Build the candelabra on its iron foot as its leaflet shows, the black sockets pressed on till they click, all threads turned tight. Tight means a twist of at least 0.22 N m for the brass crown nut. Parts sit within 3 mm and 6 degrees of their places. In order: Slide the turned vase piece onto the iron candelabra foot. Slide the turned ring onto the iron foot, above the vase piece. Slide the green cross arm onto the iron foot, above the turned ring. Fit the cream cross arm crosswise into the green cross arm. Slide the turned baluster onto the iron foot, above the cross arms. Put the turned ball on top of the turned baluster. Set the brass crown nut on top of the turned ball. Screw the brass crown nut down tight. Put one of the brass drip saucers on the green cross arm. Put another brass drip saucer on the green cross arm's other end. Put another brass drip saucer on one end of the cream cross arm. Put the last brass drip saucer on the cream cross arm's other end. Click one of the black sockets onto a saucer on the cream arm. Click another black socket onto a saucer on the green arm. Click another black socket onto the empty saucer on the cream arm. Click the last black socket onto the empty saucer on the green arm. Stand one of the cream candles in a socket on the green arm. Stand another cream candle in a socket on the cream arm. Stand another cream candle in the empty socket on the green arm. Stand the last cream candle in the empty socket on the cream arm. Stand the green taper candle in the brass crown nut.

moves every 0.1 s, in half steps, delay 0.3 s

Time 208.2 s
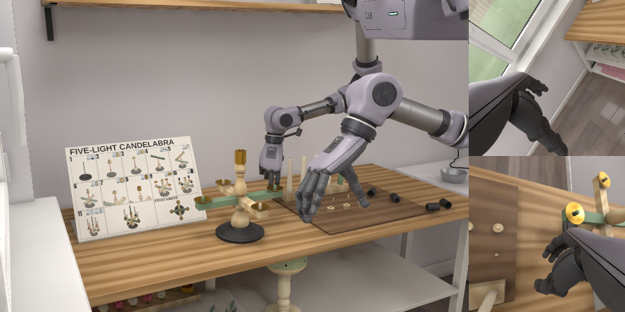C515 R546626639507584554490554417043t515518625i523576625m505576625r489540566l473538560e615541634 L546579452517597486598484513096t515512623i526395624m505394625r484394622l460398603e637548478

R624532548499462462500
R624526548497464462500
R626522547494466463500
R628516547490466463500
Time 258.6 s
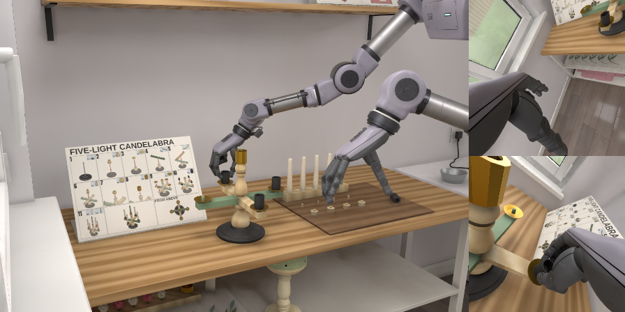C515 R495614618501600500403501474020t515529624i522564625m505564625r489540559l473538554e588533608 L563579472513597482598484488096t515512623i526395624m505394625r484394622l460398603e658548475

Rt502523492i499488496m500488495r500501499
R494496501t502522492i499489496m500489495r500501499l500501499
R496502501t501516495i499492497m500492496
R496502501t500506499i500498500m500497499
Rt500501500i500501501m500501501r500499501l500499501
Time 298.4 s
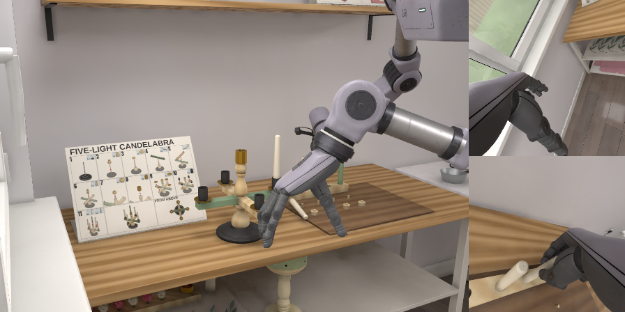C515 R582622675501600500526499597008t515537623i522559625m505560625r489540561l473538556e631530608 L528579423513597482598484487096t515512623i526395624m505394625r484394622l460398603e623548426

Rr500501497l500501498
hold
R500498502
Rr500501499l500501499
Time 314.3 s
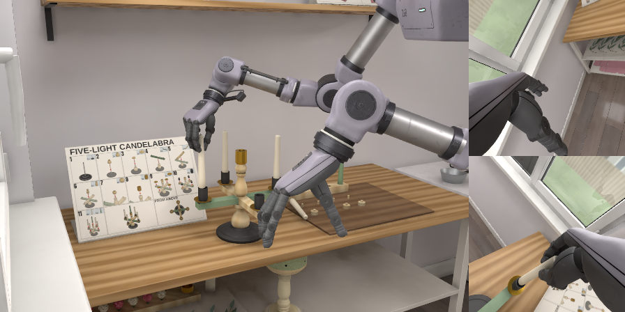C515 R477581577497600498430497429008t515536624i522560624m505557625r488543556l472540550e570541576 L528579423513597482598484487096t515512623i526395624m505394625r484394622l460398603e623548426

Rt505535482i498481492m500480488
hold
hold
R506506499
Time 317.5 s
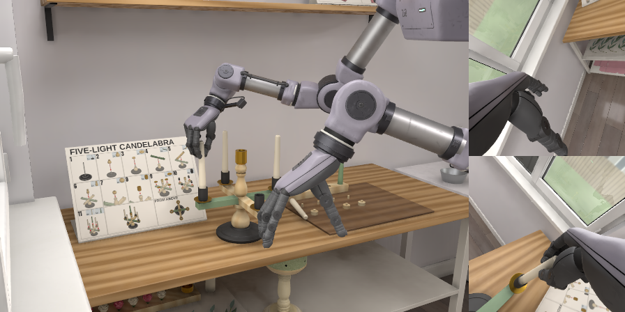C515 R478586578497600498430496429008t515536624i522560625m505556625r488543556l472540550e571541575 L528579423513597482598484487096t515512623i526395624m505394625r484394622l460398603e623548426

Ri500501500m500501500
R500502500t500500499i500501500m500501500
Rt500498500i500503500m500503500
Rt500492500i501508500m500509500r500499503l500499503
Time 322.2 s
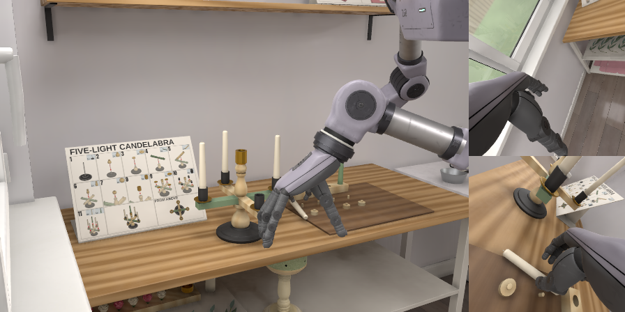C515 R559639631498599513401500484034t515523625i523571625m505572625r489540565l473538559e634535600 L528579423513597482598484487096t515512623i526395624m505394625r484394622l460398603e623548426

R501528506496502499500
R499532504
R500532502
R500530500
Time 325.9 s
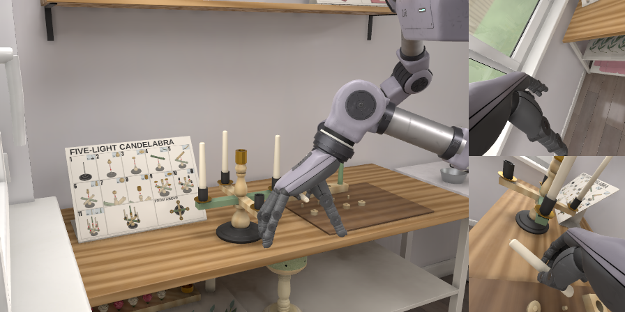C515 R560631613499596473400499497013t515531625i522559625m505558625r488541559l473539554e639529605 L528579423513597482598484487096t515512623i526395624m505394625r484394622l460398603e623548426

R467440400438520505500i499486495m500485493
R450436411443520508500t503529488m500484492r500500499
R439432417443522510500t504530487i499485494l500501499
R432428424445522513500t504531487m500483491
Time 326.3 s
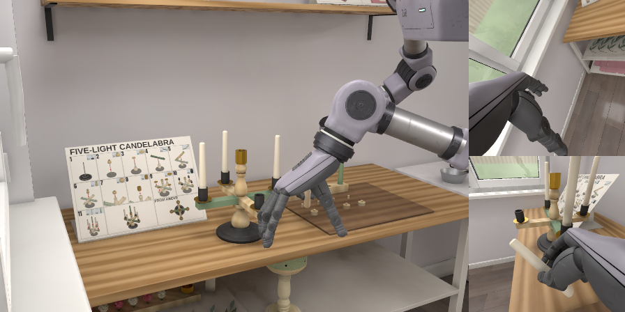C515 R557620589492575434401500511012t515532625i522559625m505559626r488542558l473539553e641528605 L528579423513597482598484487096t515512623i526395624m505394625r484394622l460398603e623548426

R430424433448520515500t504532486i499484494r500500499
R422420449454518516500
R418420461460516517500t505534485i499484493m500482490r500501499l500500499
R420424471469514518500t504533485r500501499
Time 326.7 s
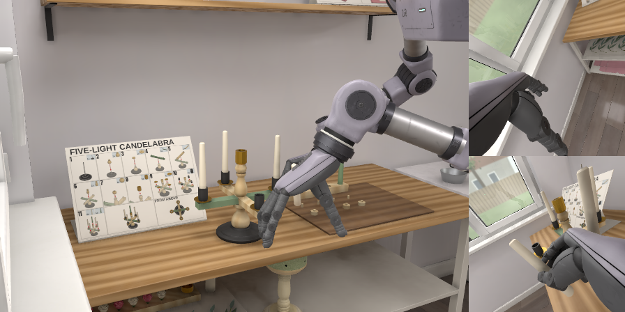C515 R543603571475542413404499527012t514532624i522559625m505559626r488542557l472540552e639532601 L528579423513597482598484487096t515512623i526395624m505394625r484394622l460398603e623548426

R427438478474514517500t504532486
R440462484482512513500i499485494m500483491
R458486489490510510500
R479510494495506505500
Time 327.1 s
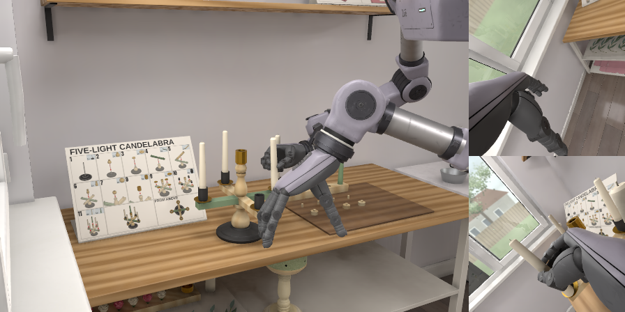C515 R526587565462516409408495538012t514532624i522559625m505558625r488543556l472540551e633537597 L528579423513597482598484487096t515512623i526395624m505394625r484394622l460398603e623548426

R491526497
R500522498
R500508500
R500502500500500500500
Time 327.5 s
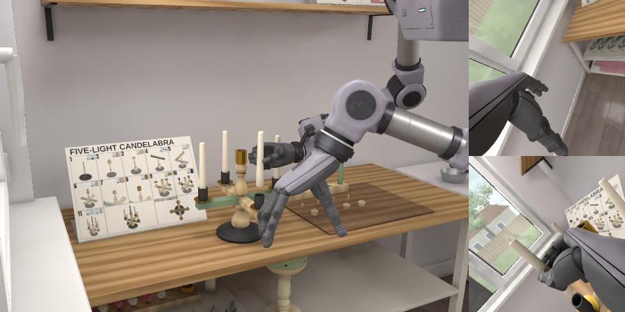C515 R520587563457510410410493542012t514532624i522559625m505558625r488543556l472540551e629541592 L528579423513597482598484487096t515512623i526395624m505394625r484394622l460398603e623548426

hold
R500500500
hold
hold
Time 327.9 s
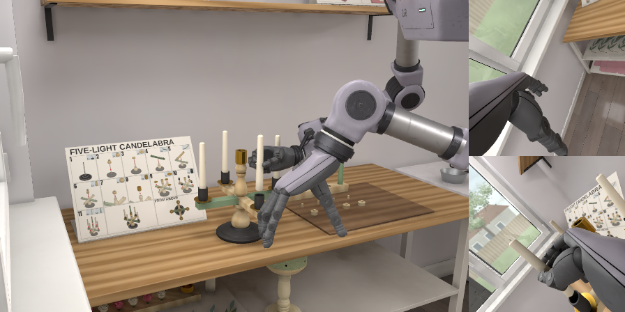C515 R519588563457510410410493542012t514532624i522559625m505558625r488543556l472540551e628542592 L528579423513597482598484487096t515512623i526395624m505394625r484394622l460398603e623548426

R502500502
hold
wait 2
R500506498
R499510496
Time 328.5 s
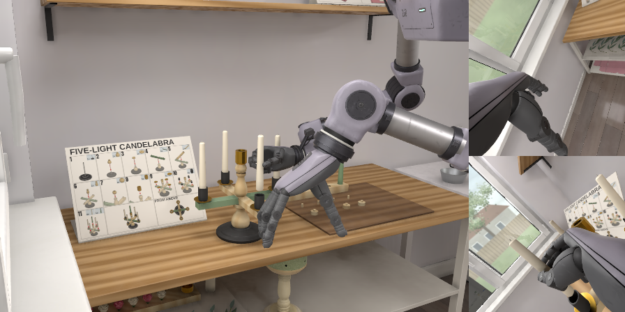C515 R520588563457510410410493542012t514532624i522559625m505558625r488543556l472540551e628542592 L528579423513597482598484487096t515512623i526395624m505394625r484394622l460398603e623548426

R499514496
R500514498
R500514500
R500512500
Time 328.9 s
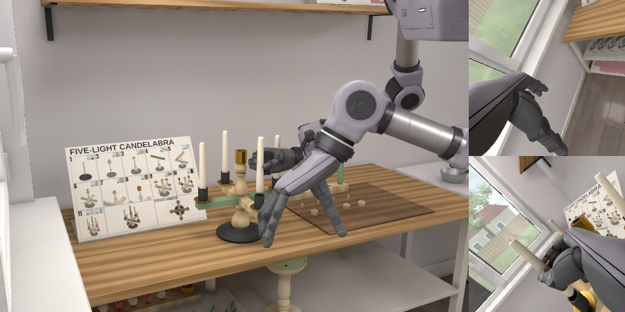C515 R520590563457510410410493542012t514532624i522559625m505558625r488543556l472540551e627543591 L528579423513597482598484487096t515512623i526395624m505394625r484394622l460398603e623548426

R500510500
R500512500
hold
hold
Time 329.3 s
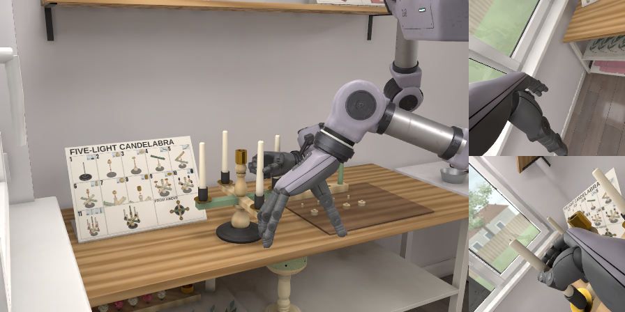C515 R520593563457510410410493542012t514532624i522559625m505558625r488543556l472540551e626543589 L528579423513597482598484487096t515512623i526395624m505394625r484394622l460398603e623548426

hold
R500508500
R500518500
R500518500
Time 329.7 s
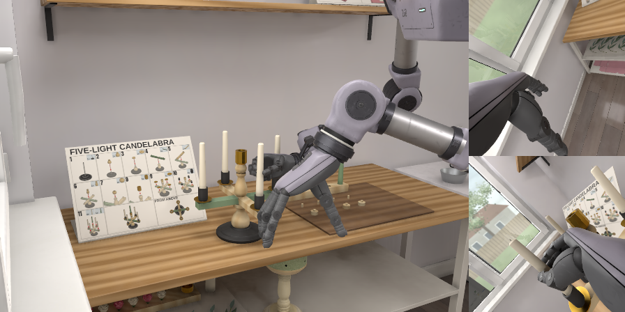C515 R520594563457510410410493542012t514532624i522559625m505558625r488543556l472540551e625544589 L528579423513597482598484487096t515512623i526395624m505394625r484394622l460398603e623548426

R500512500t503524491i499488496m500486493
Rt501508498i500496499m500495498
R500502500t500499500i500501500m500501500
hold
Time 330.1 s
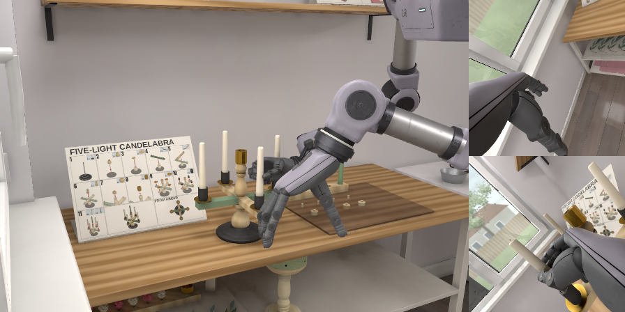C515 R520597563457510410410493542012t514532624i522559625m505559626r488543556l472540551e623545588 L528579423513597482598484487096t515512623i526395624m505394625r484394622l460398603e623548426

Ri500501500m500501500
Rt500500499i500501500
Rt500498500i500503500m500503500
Rt500495499i501506499m500507499r500499503l500499502
Rt500497500i500505500r500499505l500499504
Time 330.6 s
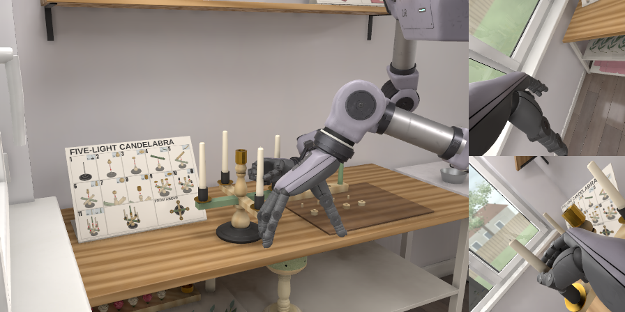C515 R520597563457510410410493542017t515529625i522561625m505561626r488543556l472540551e623545588 L528579423513597482598484487096t515512623i526395624m505394625r484394622l460398603e623548426

Rt500499500i500502500m500503500r500499505l500499505
R503500504t500499500i500502500m500502500r500499505l500499505
R512494524498500500500r500499504l500499504
R526488542495500497500i500502500m500502500r500499504l500499503
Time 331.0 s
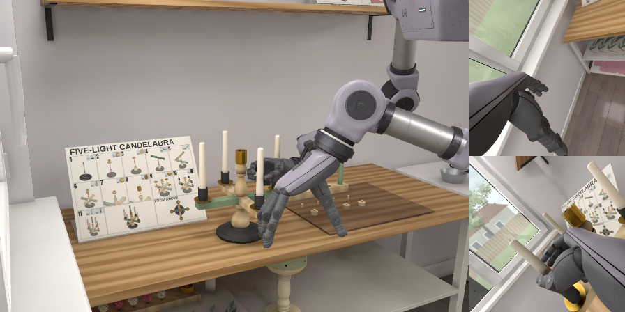C515 R520598563457510410410493542026t515526624i522567625m505567625r488542560l473539554e623545588 L528579423513597482598484487096t515512623i526395624m505394625r484394622l460398603e623548426

R543494537485494486500t500496500i500505500m500505500
R556504517474488476500m500504500
R574518507467480461500
R588526513469474451500
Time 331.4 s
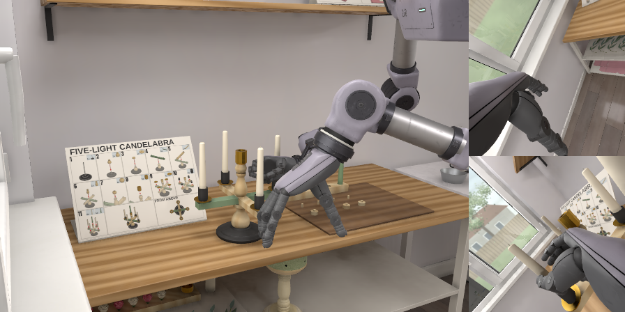C515 R524596568458508410409496542029t515525624i522569625m505569625r489541565l473537559e626542593 L528579424513597482598484487096t515512623i526395624m505394625r484394622l460398603e623548426

R595532534477472439500
R589534558489474435500
R579534584500478431500
R568532600510482429500
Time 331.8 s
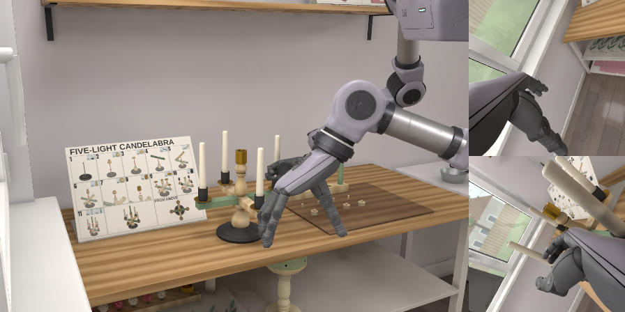C515 R541600571472498404409532526036t514522624i523573625m505572625r489540566l473537559e633536599 L528579423513597482598484487096t515512623i526395624m505394625r484394622l460398603e623548426

R558526612516490430500
R557522616523496431500
R557518618529502434500
R555514616533506435500
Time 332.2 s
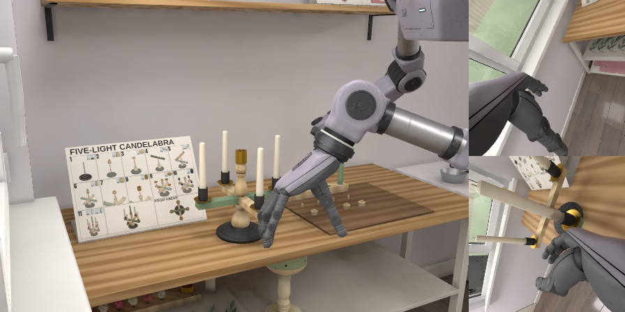C515 R557607589488509401433573515036t514522624i523573625m505572625r489540566l473537559e633526612 L528579423513597482598484487096t515512623i526395624m505394625r484394622l460398603e623548426

R555508618538512437500
R555504620540516440500
R555500616543520446500
R553496617548524451500
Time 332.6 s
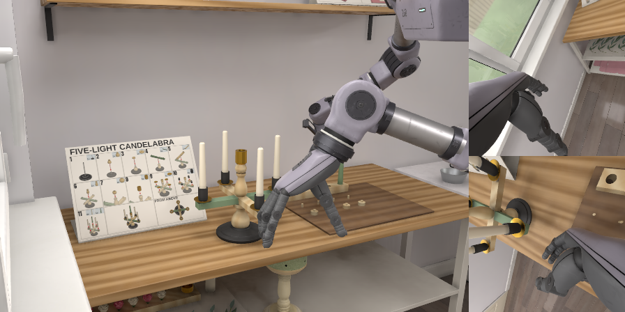C515 R570611614495533406475591533036t514522624i523573625m505572625r489540566l473537559e633516621 L528579423513597482598484487096t515512623i526395624m505394625r484394622l460398603e623548426

R552490615551526457500
R552486613552528461500
R552482613557532466500
R552478611560532471500
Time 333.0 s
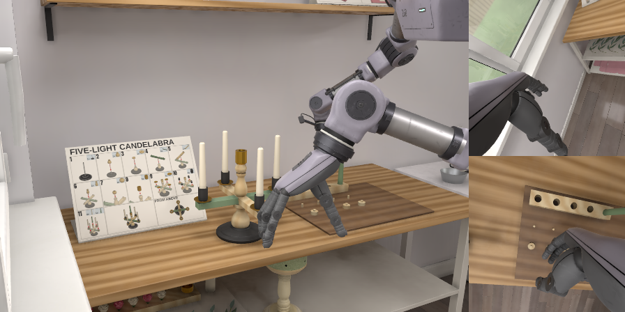C515 R582612639499563422517577562036t514522624i523573625m505572625r489540566l473537559e633509626 L528579423513597482598484487096t515512623i526395624m505394625r484394622l460398603e623548426

R555474608561532477500
R556474602562532485500
R561478593559532492500
R560484579552530497500
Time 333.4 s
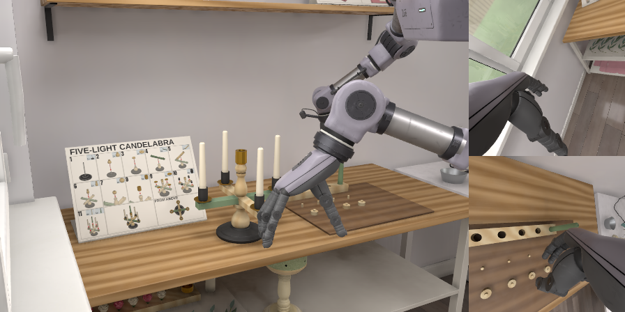C515 R593609664502589454548540578036t514522624i523573625m505572625r489540566l473537559e634504628 L528579423513597482598484487096t515512623i526395624m505394625r484394622l460398603e623548426

R550492556539522501500
R539498536527514503500
R521500519515508504500
hold
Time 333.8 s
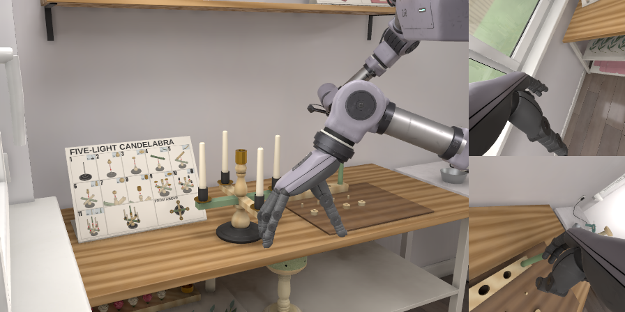C515 R606605684501600491567506574036t514521624i523573625m505572625r489540566l473537559e637503627 L528579423513597482598484487096t515512623i526395624m505394625r484394622l460398603e623548426

hold
hold
hold
hold
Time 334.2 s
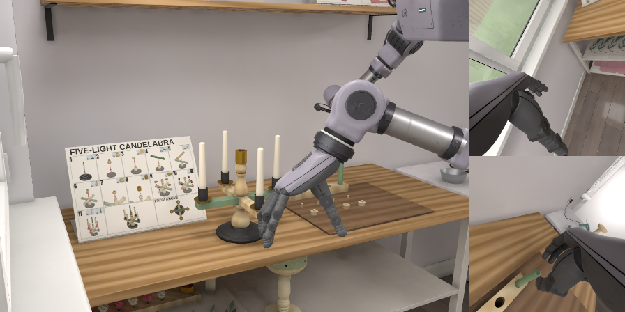C515 R609605688499600500571501570036t514521624i523573625m505572625r489540566l473537559e638503627 L528579423513597482598484487096t515512623i526395624m505394625r484394622l460398603e623548426

hold
R500500498
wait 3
R498524502500500498500
R498548502t501502500m500498500
R497564496t501505500i500496500m500495500
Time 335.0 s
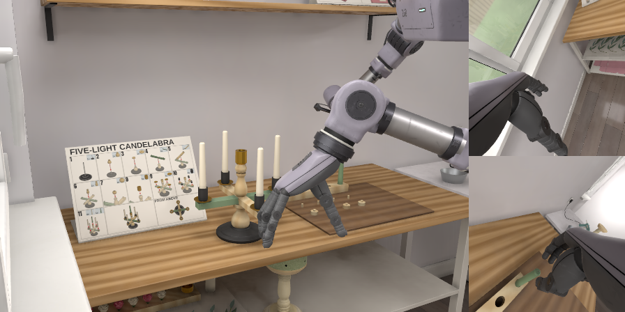C515 R609605688499600500571501571036t514521624i523573625m505572625r489540566l473537559e639503627 L528579423513597482598484487096t515512623i526395624m505394625r484394622l460398603e623548426

R500562500t500509500i499493500m500492500
R500554498t500510500i499490500m500490500
R499540496t500509500i499489500m500495500
R500522500t500503500i500496500m500495500
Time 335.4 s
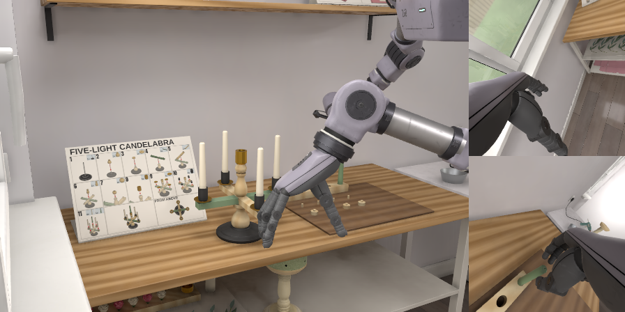C515 R609614688500600500571500570030t515525624i523571625m505569625r489540566l473537559e633520618 L528579423513597482598484487096t515512623i526395624m505394625r484394622l460398603e623548426

R500508500t500503500i500496500m500496500
Rt501510496i500496498m500494497r500500499l500500499
Rt502520492i499491496m500491495r500500497l500500497
Rt503523491i499490496m500490495
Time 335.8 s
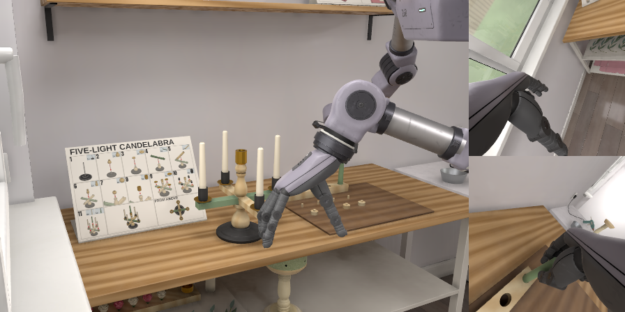C515 R609621688500600500571500570013t515533624i522561625m505561625r489540566l473537559e629525614 L528579423513597482598484487096t515512623i526395624m505394625r484394622l460398603e623548426

Rt503525489i499488495m500488494r500500497
Ri499488496r500500497l500500498
Ri499487496m500487494l500500498
Rt502524490r500500497l500500498
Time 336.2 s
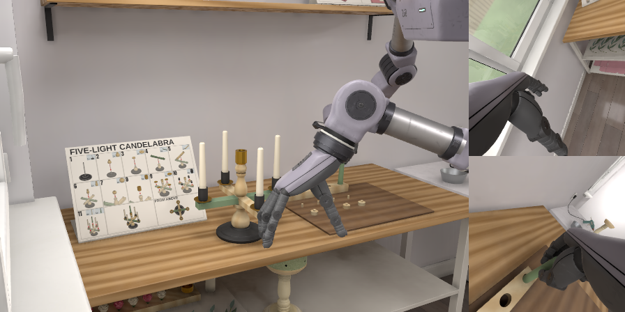C515 R609622688500600500571500570009t516536623i522560624m505560625r489541563l473537556e629526614 L528579423513597482598484487096t515512623i526395624m505394625r484394622l460398603e623548426

Ri499487495l500501498
R500496500r500501497l500501498
R500476502
R500452502
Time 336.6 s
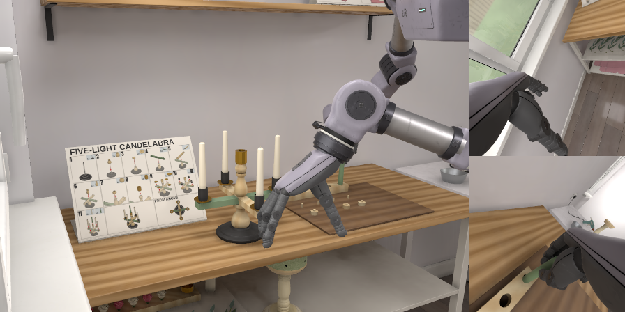C515 R609621688500600500571500570008t515536623i522559625m505560625r489541560l473537554e629526614 L528579423513597482598484487096t515512623i526395624m505394625r484394622l460398603e623548426

R496440499498496498500t503526488i499487495m500486493r500501498l500501499
R484442491493490495500t504530485i499485494m500484492
R459458477486478488500t504533483i499483493m500482491r500501499l500501499
R434470461477464484500t505535481i499482492m500481490l500501499
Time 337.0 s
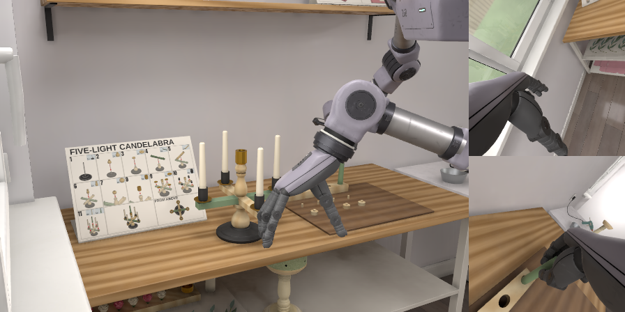C515 R609615688500600500571500571008t515536623i522559625m505560625r488542557l473538552e636517619 L528579423513597482598484487096t515512623i526395624m505394625r484394622l460398603e623548426

R409476445471452483500
R393474435467444485500t505534482
R390472428465442488500
R391470423466442492500
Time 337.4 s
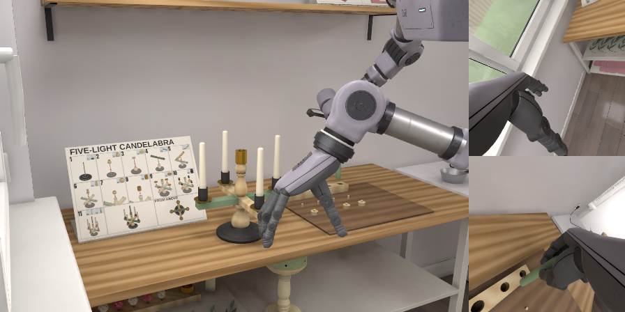C515 R599606681510599489555503583007t515537623i522559625m505560625r488543556l472540551e635511624 L528579423513597482598484487096t515512623i526395624m505394625r484394622l460398603e623548426

R393466423469440497500
R393460423469438499500
R399456422472438503500
R399452418475434506500
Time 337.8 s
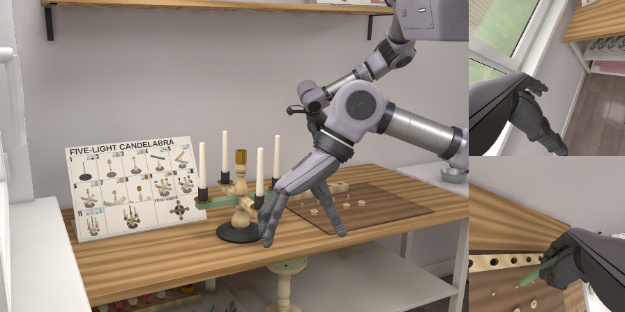C515 R576600665526593474516522596007t515537623i522559625m505560625r488543556l472540551e629514623 L528579423513597482598484487096t515512623i526395624m505394625r484394622l460398603e623548426

R405450419477434510500
R406448417480434512500
R408442416482434515500
R410438414483432519500
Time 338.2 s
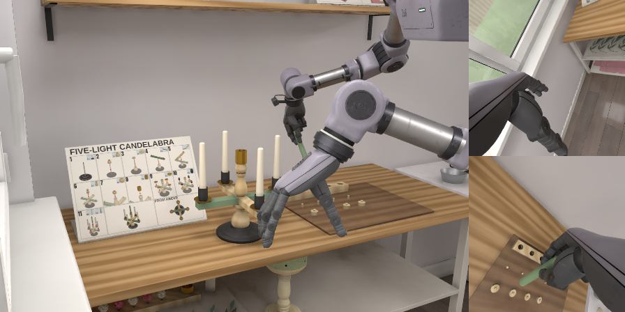C515 R555590648537589473470539587007t515537623i522559625m505560625r488543556l472540551e623518622 L528579423513597482598484487096t515512623i526395624m505394625r484394622l460398603e623548426

R414436415487432520500
R418432413490430524500
R424432414493432528500
R428428415495434529500
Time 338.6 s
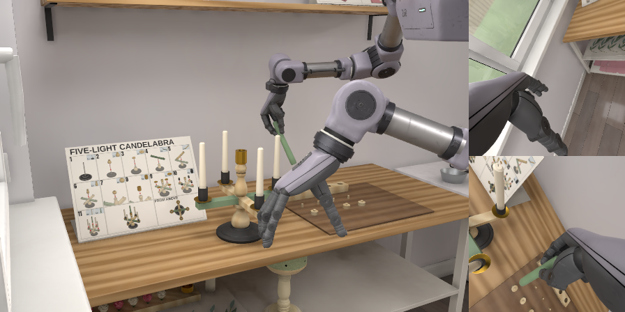C515 R536577630538590481429542556007t515537623i522559625m505560625r488543556l472540551e616523620 L528579423513597482598484487096t515512623i526395624m505394625r484394622l460398603e623548426

R436428412495434531500
R442428409496434533500
R452432413498438533500
R459440418499444531500
